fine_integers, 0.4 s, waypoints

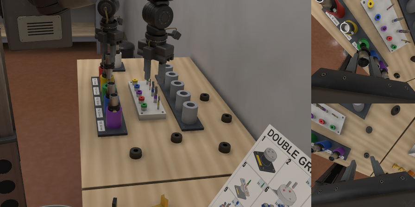R 381 -226 261, 0 0 -100, 49 -87 0, 43. L 332 114 209, 0 1 -100, 47 -88 -1, 31. Base. Camera -64 -1193 738, 38 80 -47, 92 -40 6
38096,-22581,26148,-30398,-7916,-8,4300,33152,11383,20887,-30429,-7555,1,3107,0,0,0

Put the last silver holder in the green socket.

38055,-22622,26131,-30399,-7916,-18,4300,33093,11377,17119,-30438,-7572,-3,43,4,0,0
